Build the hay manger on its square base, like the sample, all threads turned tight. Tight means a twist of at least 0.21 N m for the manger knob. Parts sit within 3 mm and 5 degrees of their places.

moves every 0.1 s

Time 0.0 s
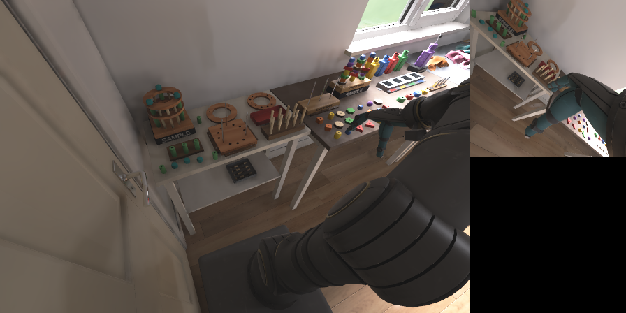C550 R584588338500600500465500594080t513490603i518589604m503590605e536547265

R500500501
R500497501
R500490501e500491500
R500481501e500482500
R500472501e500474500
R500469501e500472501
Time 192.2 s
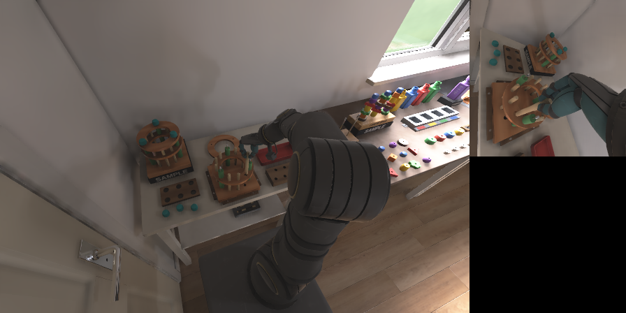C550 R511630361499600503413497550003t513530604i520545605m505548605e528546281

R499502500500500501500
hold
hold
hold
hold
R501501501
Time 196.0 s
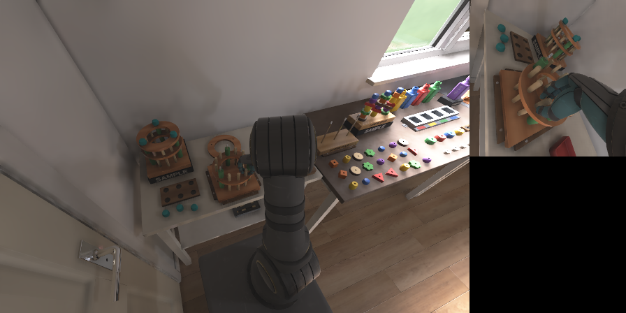C550 R511655361497600503413496550017t513524604i520553606m505554605e518552299

hold
hold
hold
hold
hold
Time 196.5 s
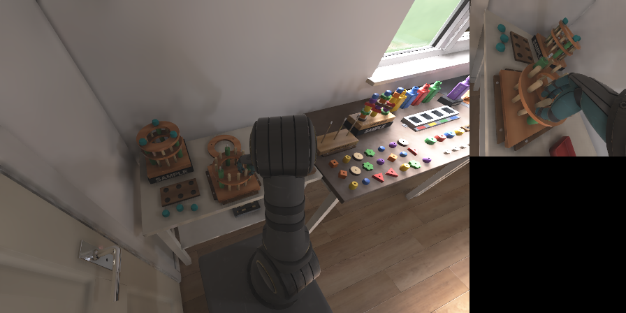C550 R511655361497600503413496550022t513522604i520557606m506556605e518552299

R500498500
R500490500
R500480501
R499465506
R498455515t500497500i500502499m500503500
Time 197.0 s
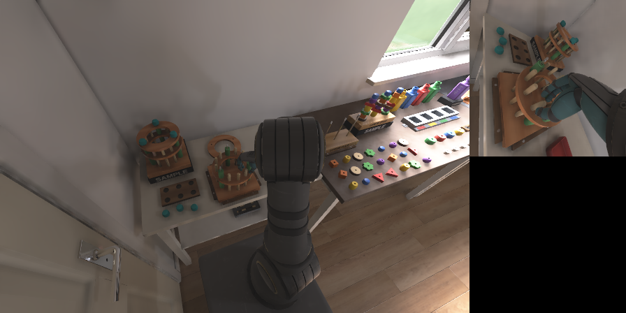C550 R510650361497600503413496550022t513522604i520557606m506556605e519550295

R496458532500497500500t500492500i500508499m500508500
R493470549499495499500t500487500i500512500m500513500
R491488562499494499500m500510500
R490502568499493499500
R489510569499493499500e480543561
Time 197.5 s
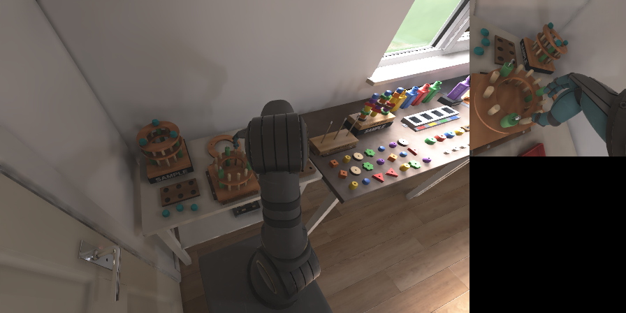C550 R508639380498600502410497544046t513510604i520569605m506569605e515555304

R489515570500493499500e487550560
R489520568500493499500e494556557
R490526564500493499500
R491534555500494500500
R493542544500496500500
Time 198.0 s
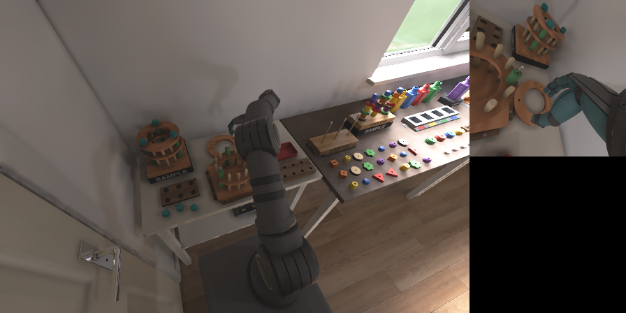C550 R503647406500600500406500535048t513509604i520569605m506570605e513578327

R495549531
R497553521
R499555512
R500554506
R501546503
